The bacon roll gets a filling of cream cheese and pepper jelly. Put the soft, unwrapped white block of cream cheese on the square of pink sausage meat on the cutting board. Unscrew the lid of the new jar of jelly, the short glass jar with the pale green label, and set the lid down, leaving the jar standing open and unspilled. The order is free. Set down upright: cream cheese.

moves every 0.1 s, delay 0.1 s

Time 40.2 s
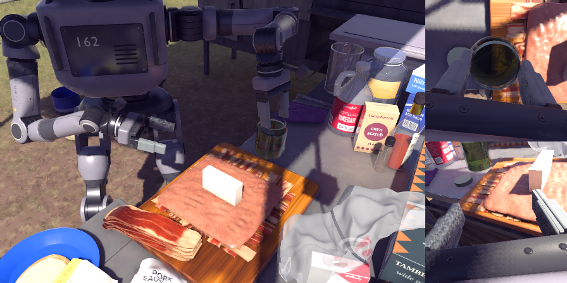C536 R471642450597521488487500401094e354655480 L549629452517597483431500428065e557585532

L560497508500479498500
L559498508499478498500
L557501507499478498500
L554504506499479497500
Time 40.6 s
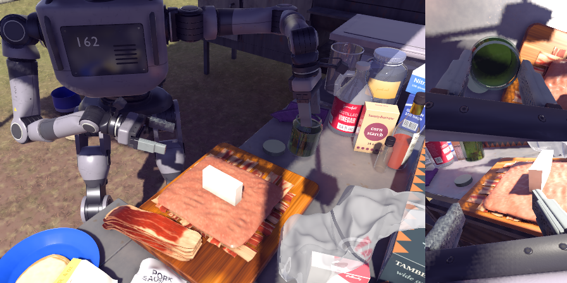C536 R471642450597521488487500401094e354655480 L574629456524597489457501410065e557585533

L549508506499481497500
L542513505499483497500
L533516504499486498500
L523516502499490498500
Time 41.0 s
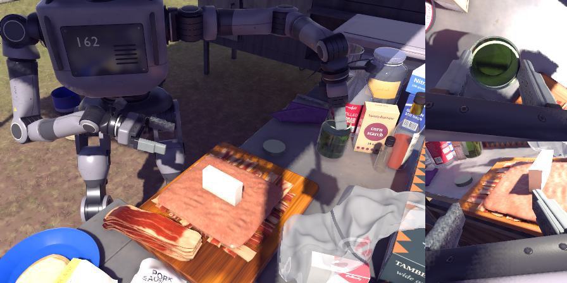C536 R471642450597521488487500401094e354655480 L594635458529596495482501402065e557585530

L513514501499495498500
L505511499500498499500
L501507499
L499503499
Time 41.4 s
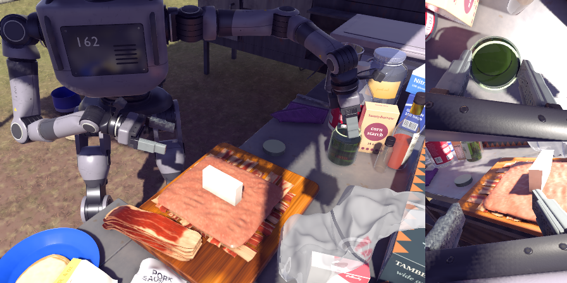C536 R471642450597521488487500401094e354655480 L599641459531595497489500401065e557586528

L499500500
hold
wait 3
L498499500
hold
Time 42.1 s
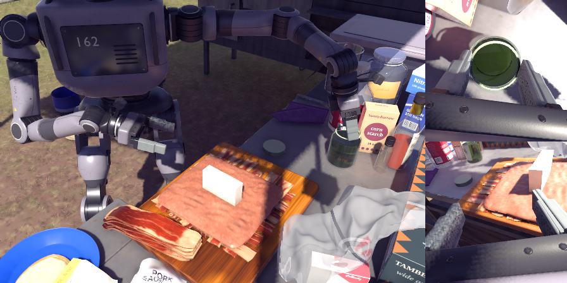C536 R471642450597521488487500401094e354655480 L599642458531595497489500401065e557586528

hold
hold
L500498501500500500529
hold
hold
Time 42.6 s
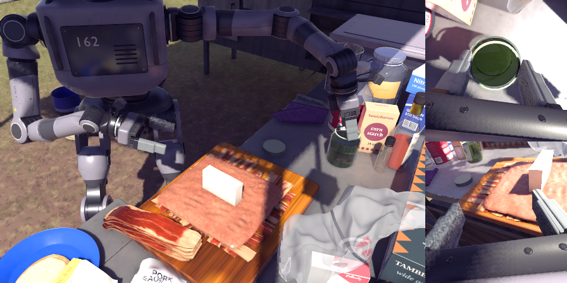C536 R471642450597521488487500401094e354655480 L599642459530595496489500401065e557586528

L500498500
hold
hold
hold
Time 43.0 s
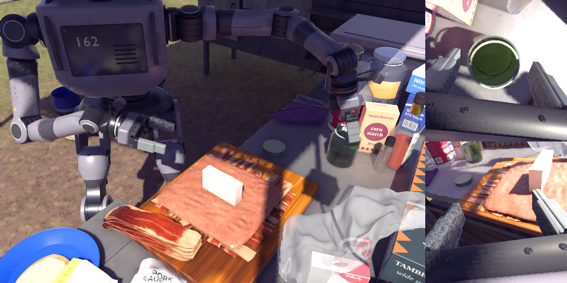C536 R471642450597521488487500401094e354655480 L599642459531595496489500401094e557586528

hold
L498497500
L497491500
L494480501
L490467501
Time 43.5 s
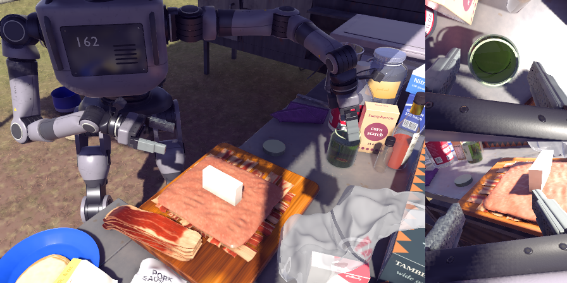C536 R471642450597521488487500401094e354655480 L598639459531595497489500401094e557586528

L488457501
L487453501
L489460501
L492471500
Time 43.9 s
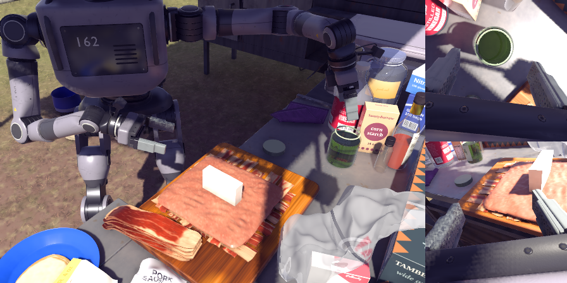C536 R471642450597521488487500401094e354655480 L593621459531595496489500401094e557584529

L496483500
hold
hold
hold
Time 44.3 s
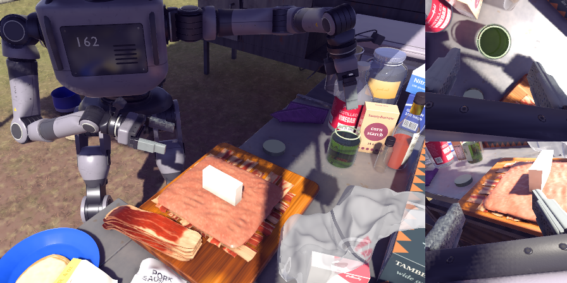C536 R471642450597521488487500401094e354655480 L592615459531595497489500401094e557584528

hold
hold
L501501500
hold
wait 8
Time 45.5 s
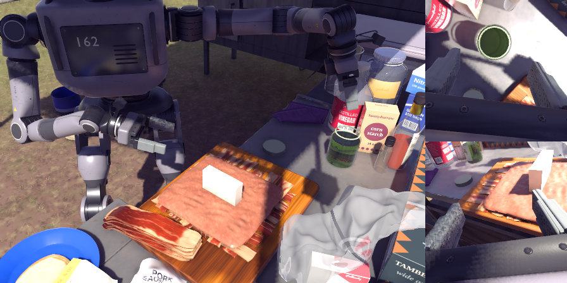C536 R471642450597521488487500401094e354655480 L592616459531595497489500401094e557584528

hold
hold
hold
hold
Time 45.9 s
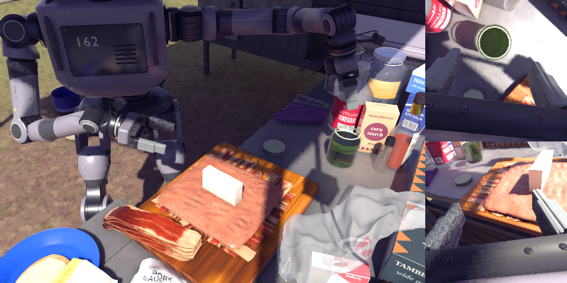C536 R471642450597521488487500401094e354655480 L592616459531595497489500401094e557584528

hold
hold
hold
hold
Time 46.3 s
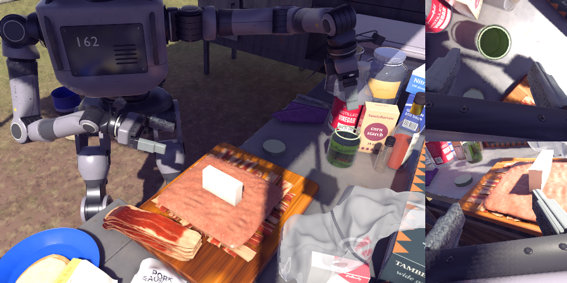C536 R471642450597521488487500401094e354655480 L592616459531595497489500401094e557584528

done
